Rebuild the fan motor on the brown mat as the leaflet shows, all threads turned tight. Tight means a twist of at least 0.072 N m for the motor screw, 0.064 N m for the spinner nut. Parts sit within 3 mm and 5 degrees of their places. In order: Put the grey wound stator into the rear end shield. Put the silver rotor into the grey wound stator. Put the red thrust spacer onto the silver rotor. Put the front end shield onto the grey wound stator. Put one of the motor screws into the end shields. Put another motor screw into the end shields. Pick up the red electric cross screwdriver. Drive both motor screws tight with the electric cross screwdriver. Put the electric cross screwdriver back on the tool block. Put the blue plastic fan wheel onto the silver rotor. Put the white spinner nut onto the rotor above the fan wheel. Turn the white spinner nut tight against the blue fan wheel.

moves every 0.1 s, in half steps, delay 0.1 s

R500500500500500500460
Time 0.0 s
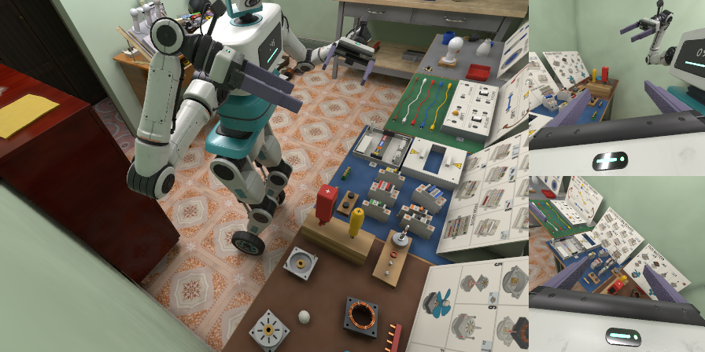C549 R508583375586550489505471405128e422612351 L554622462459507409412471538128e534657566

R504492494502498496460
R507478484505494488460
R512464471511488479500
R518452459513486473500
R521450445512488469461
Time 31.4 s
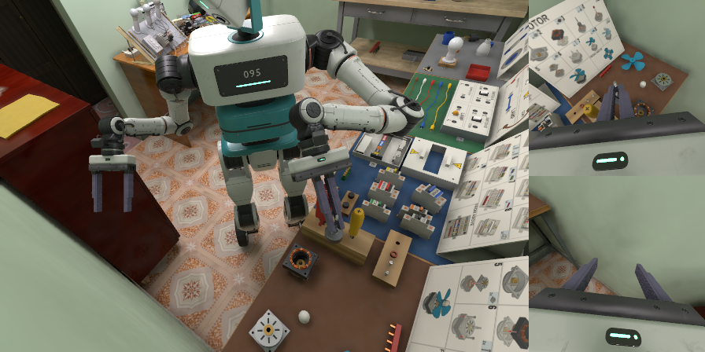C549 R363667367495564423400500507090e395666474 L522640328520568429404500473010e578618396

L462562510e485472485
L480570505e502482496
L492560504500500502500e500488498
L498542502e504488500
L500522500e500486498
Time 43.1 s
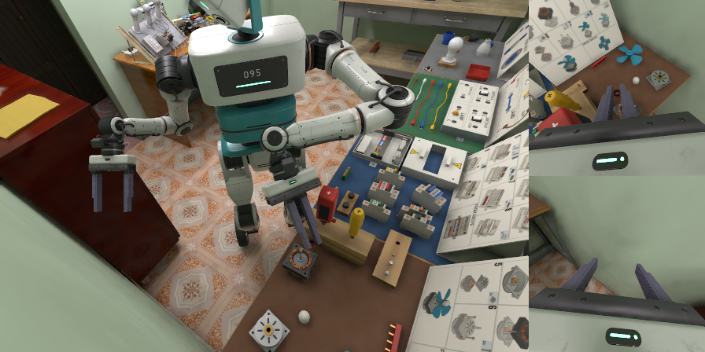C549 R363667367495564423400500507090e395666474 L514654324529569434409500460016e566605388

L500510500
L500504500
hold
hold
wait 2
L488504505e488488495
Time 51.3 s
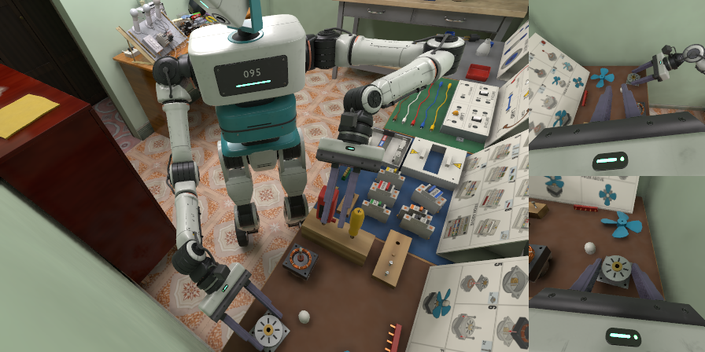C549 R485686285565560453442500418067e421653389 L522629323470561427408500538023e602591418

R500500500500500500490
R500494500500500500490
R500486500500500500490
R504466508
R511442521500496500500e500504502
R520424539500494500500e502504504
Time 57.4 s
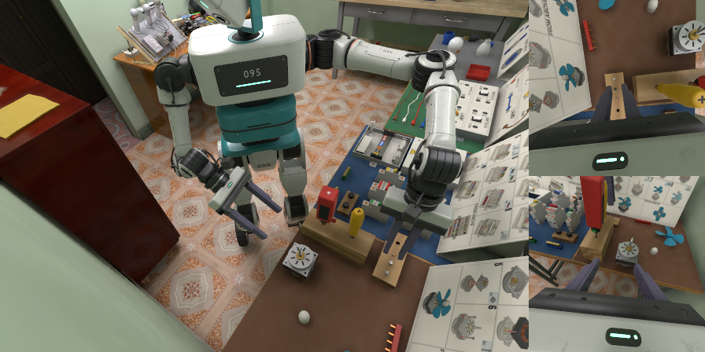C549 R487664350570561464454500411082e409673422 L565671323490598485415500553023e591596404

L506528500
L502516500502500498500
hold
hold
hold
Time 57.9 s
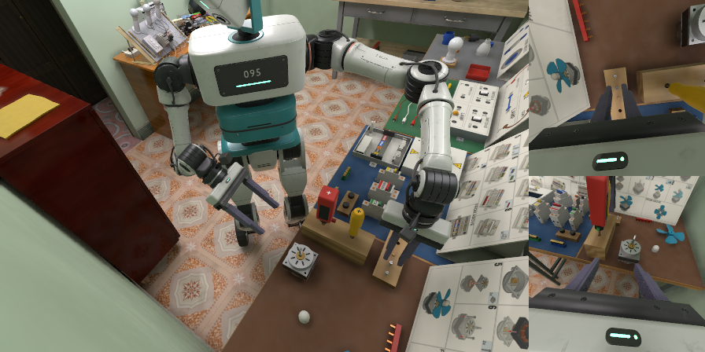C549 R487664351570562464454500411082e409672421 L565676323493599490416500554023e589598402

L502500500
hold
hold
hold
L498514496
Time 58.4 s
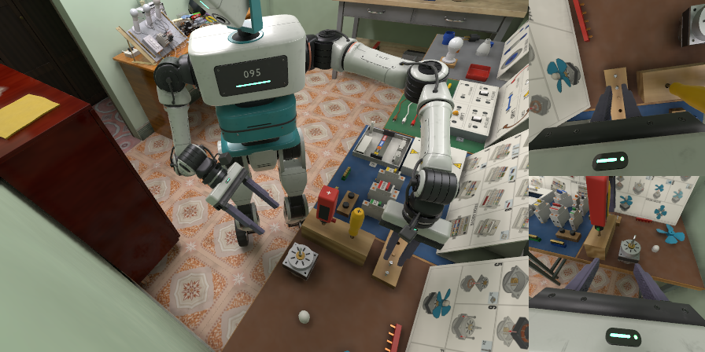C549 R487664351570562464454500411082e409672421 L566676323493599490416500554023e589598402

L498526494
L498528494
L498524496
L498518498
L500510500
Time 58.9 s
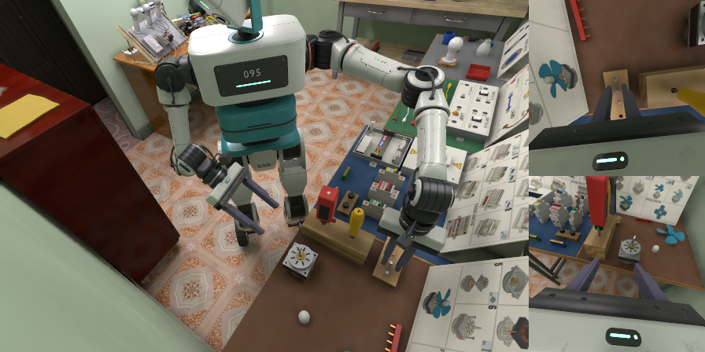C549 R487664351570562464454500411082e409672421 L565682322493599490416500554023e587601400

hold
hold
hold
L500500500500500500477
hold
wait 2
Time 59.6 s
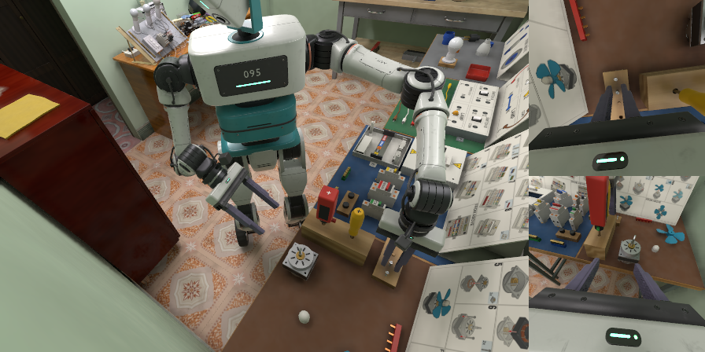C549 R487664351570562464454500411082e409672421 L565683322493599490416500554008e588601401

hold
hold
L500488500
L500468500
L490446499500496500500
L476434497500488500500
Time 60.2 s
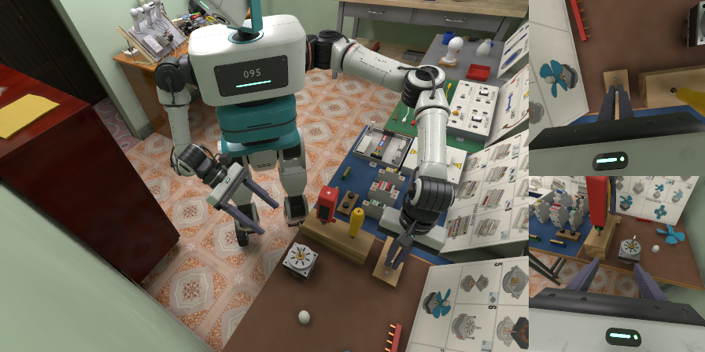C549 R487664351570562464454500411082e409672421 L565678322493599490415500553008e588598401

L456430496500480500500
L440428493500472500500
L427432492502468500500
L421444492502466500500
L413462491500466500500
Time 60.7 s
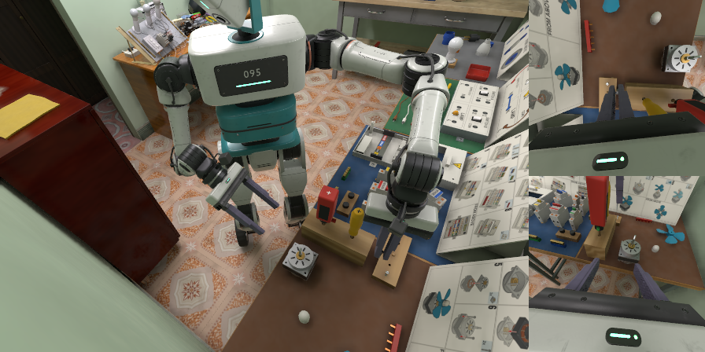C549 R487664351570562464454500411082e409672421 L550659320496599489405500532008e581589396

L405480491500466500500
L399498489500466500500e434486467
L399512489500466500500
L403522489498466500500
L411532491498466500500
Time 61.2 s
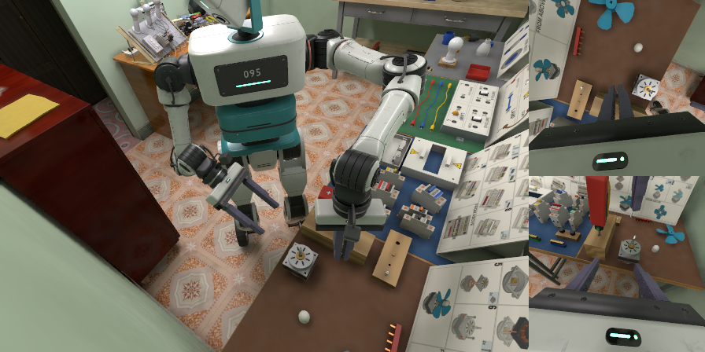C549 R487664351570562464454500411082e409672421 L524657318500599488400500500008e563587387

L430536494500470502500
L454534496500480502500
L476526497498488500500
L490516499498494500500
L496506498
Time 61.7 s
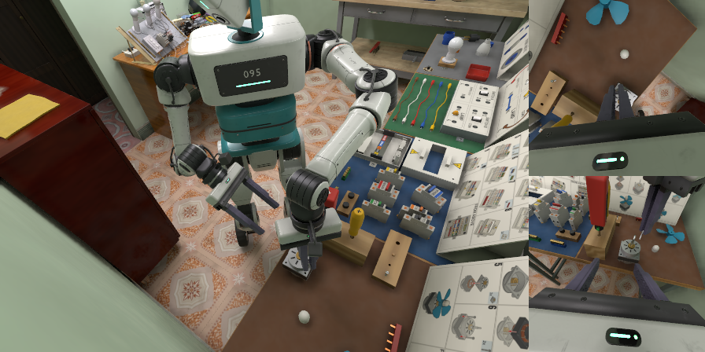C549 R487664351570562464454500411082e409672421 L510666316503599488402500479008e553591384

hold
L500500500
hold
L500500500500498500500
L500500500
hold
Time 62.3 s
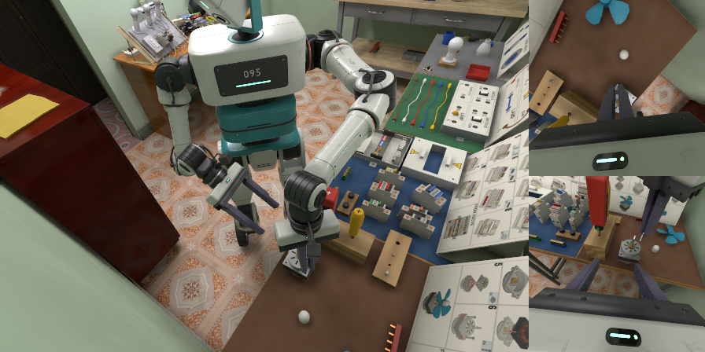C549 R487664351570562464454500411082e409672421 L509666316502599488402500478008e553591384

hold
L498512498
L496524498502502500500
L498530498
L500526500
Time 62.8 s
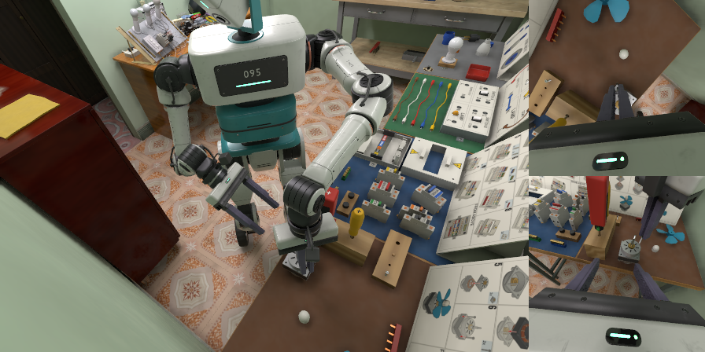C549 R487664351570562464454500411082e409672421 L509670316503599489402500479008e551594384

L500522500
L500518500
L500510500
hold
hold
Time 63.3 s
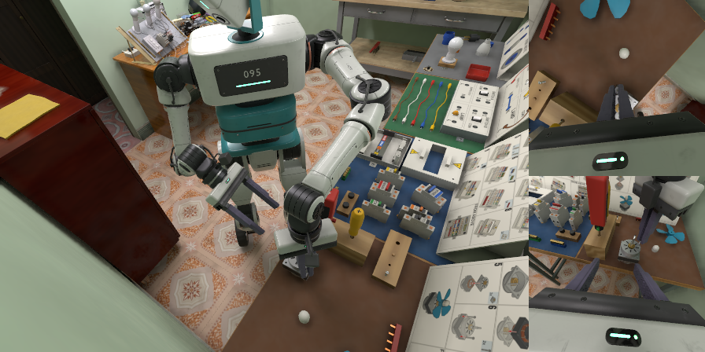C549 R487664351570562464454500411082e409672421 L509674316502599489402500479008e551595383

L500512500
L500522500
L500524500
L500518500
hold
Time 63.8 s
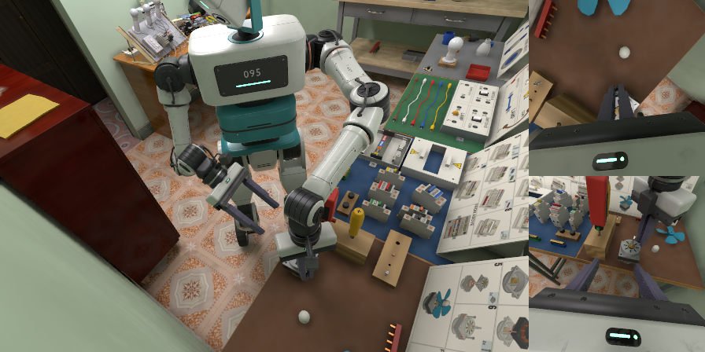C549 R487664351570562464454500411082e409672421 L509679316503599489402500479008e551598383

hold
hold
L500502500500500500510
L500502500500500500509
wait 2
L498494500
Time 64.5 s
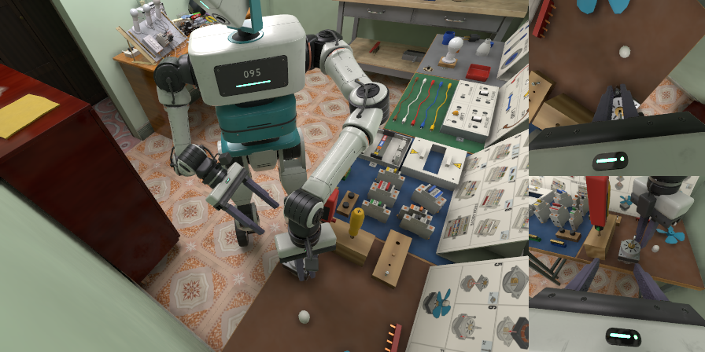C549 R487664351570562464454500411082e409672421 L509679316503599489402500479017e551598383

L498484500
L498474502
L500468504
L504466504500504500500
L514466503500512498500
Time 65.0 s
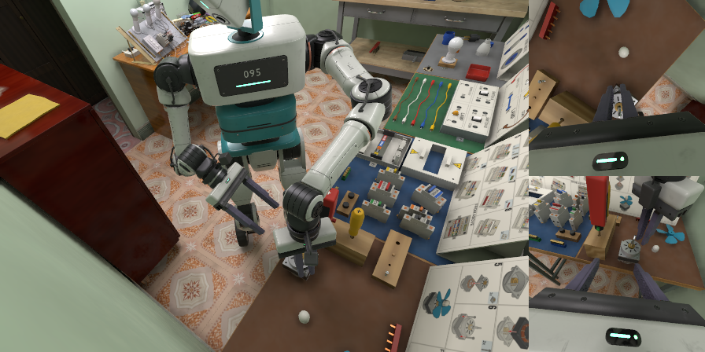C549 R487664351570562464454500411082e409672421 L509671317503599488402500481017e552594384

L522474503500522498500
L526484501502532500500
L530492500502536498500
L534496500502536498500
L536494500502536498500
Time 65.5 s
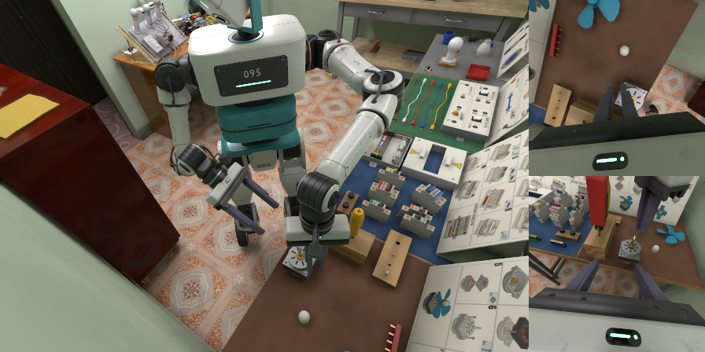C549 R487664351570562464454500411082e409672421 L516668317501599489400502509017e559592385

L538496502502538498500
L538496500502538498500
L540496500502536498500
L536498500502536498500
L532498500502536498500
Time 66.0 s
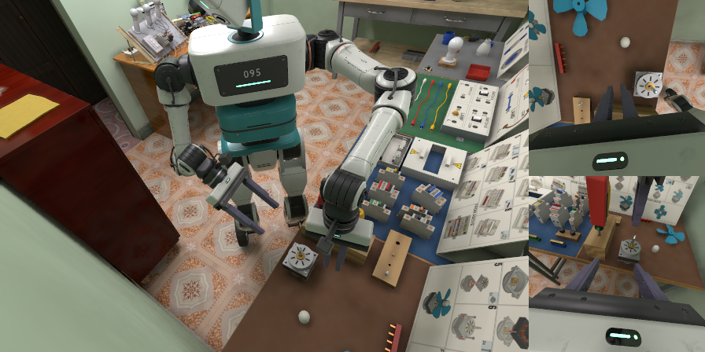C549 R487664351570562464454500411082e409672421 L527666317499600490410503543017e566592388

L530500500502536498500
L530500500502538498500
L530500500502538498500
L530498500502536498500
L530498500500536498500
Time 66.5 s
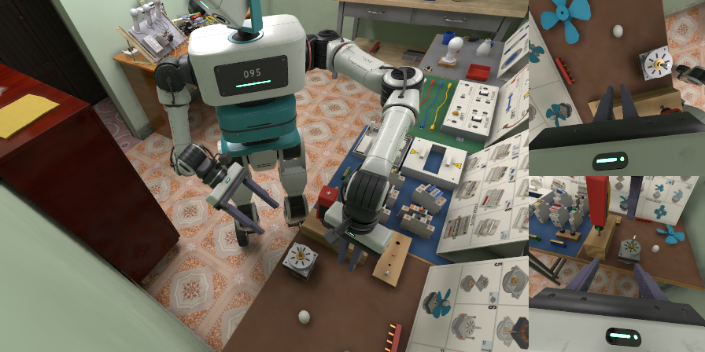C549 R487664351570562464454500411082e409672421 L535666317498600493430504572017e570593389

L534500500500536498500
L536500500502536498503
L534500500502538498500
L532500500502538498500
L534502502502536498500
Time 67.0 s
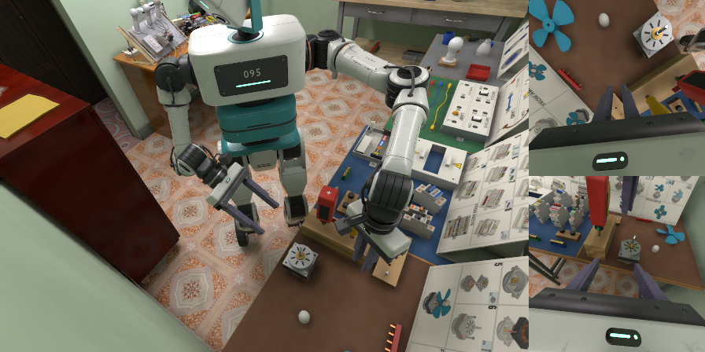C549 R487664351570562464454500411082e409672421 L545666317497600495463504593020e573594391

L532502502502536498500
L530500500502536498500
L530500500502536498500
L528502500502538498500
L524502501500538498500
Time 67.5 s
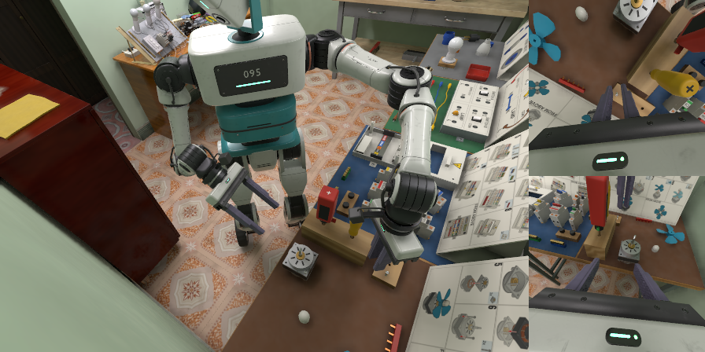C549 R487664351570562464454500411082e409672421 L553667318497600497494503600020e575595392

L522502501500536498500
L526506501502536498500
L534512500502538496500
L528520500502538496500
L516528499502536498500
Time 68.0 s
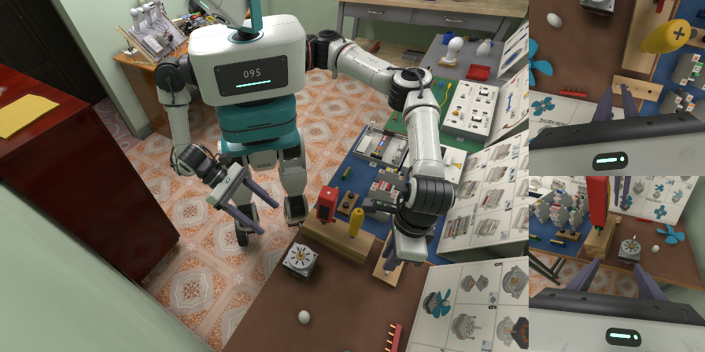C549 R487664351570562464454500411082e409672421 L561670318499600499532501595020e576597392

L504532500502536498500
L500532500500534498500
L500526500500526498500
L500514500500514500500
hold
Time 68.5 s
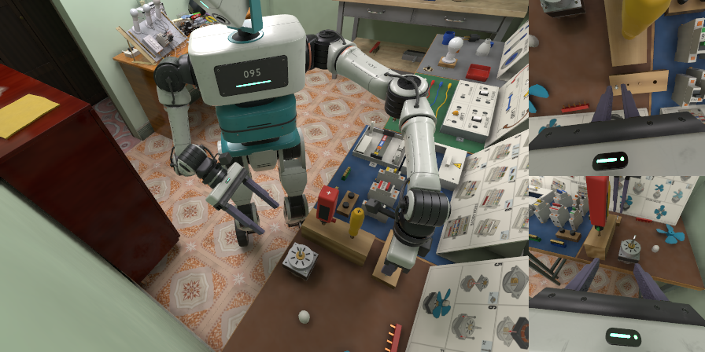C549 R487664351570562464454500411082e409672421 L561676318500600500553500585020e574600391

hold
L500500500500500500500
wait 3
L500514500
L498526500500500498500
L498530500
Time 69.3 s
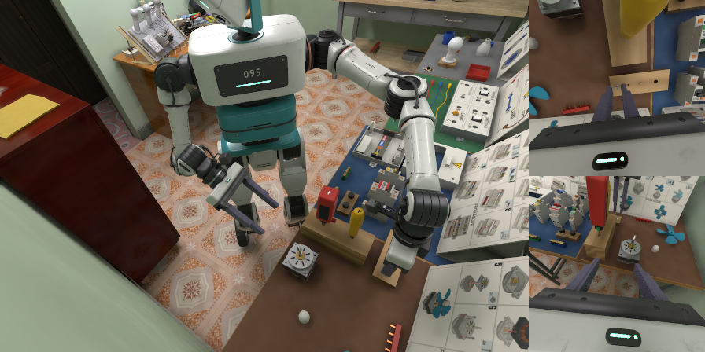C549 R487664351570562464454500411082e409672421 L561678318500600500553500585020e574602391

L500524500
L500516500
L500510500
hold
L500502500
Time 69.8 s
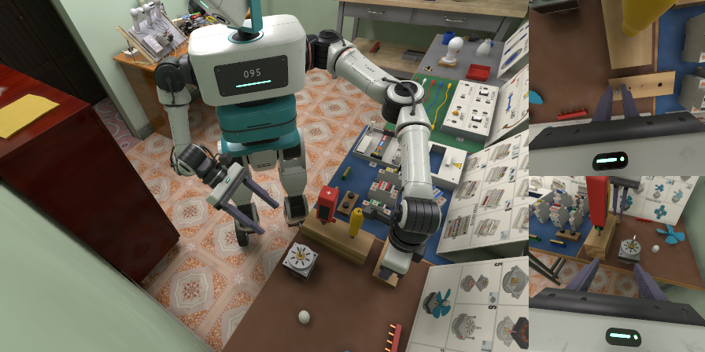C549 R487664351570562464454500411082e409672421 L560683318500600500553500585020e573604391

hold
hold
L500500500500500500480
hold
hold
hold
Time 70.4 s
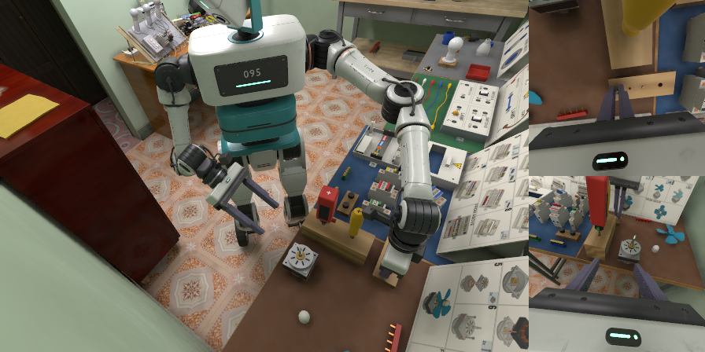C549 R487664351570562464454500411082e409672421 L560683318500600500553500585008e573604391

L500496500
L500478500
L496456500500502500500
L480446499500508500500
L458444498500516500500
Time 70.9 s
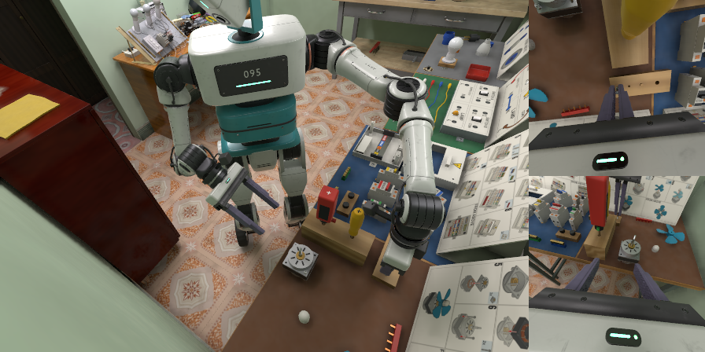C549 R487664351570562464454500411082e409672421 L559675318500600499555500583008e574600391

L432448502502526500500
L416452507502532500500e471468488
L411464515500534500500
L411476527500534500500
L412486539500534502500
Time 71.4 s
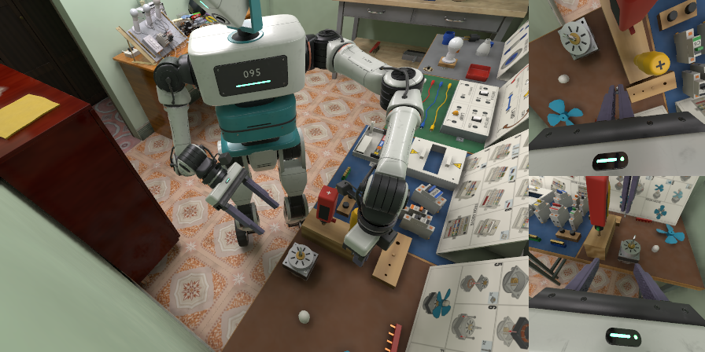C549 R487664351570562464454500411082e409672421 L537664321501600499577500564008e569593389

L412492545500534502500
L412498549502534502500
L413500553502534500500
L423502550500534500500
L432504542500532502500
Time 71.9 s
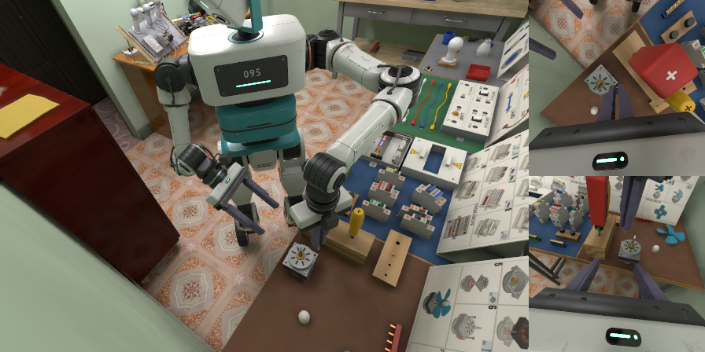C549 R487664351570562464454500411082e409672421 L514663334501600499593500536008e566591388

L448512531502524502500
L463518522502516500500
L479514513500508500500
L490506507500504502500
hold
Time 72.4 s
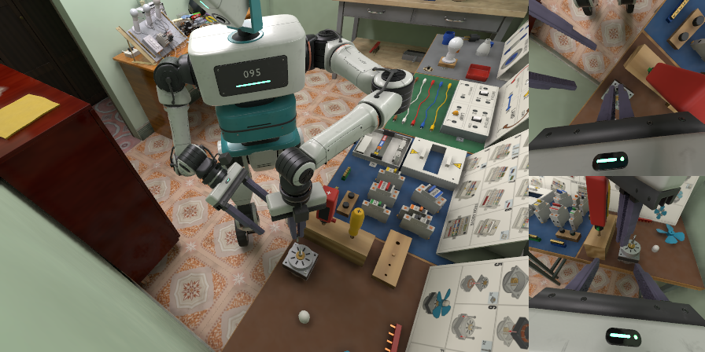C549 R487664351570562464454500411082e409672421 L504666339500600499597500522008e563593387

L500502500
hold
hold
hold
L498512500500500498500
L494524500
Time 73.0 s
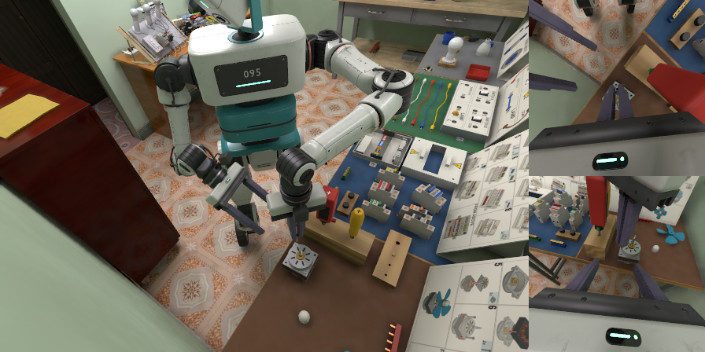C549 R487664351570562464454500411082e409672421 L504667339500600500598500522008e563593387

L494530500
L496538498
L498544498
L502520498
L500508502
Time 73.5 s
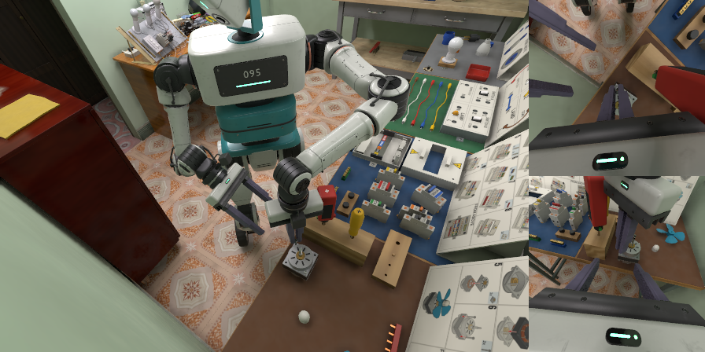C549 R487664350570562464454500411082e409672421 L504674339500600500598500522008e562597386

hold
hold
hold
L500510500
L498522500
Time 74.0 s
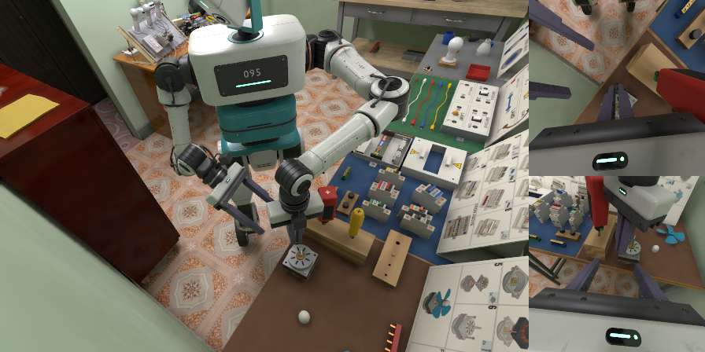C549 R487664351570562464454500411082e409672421 L504675339500600500598500522008e562597386

L500524500
L500518500
L500510500
hold
hold
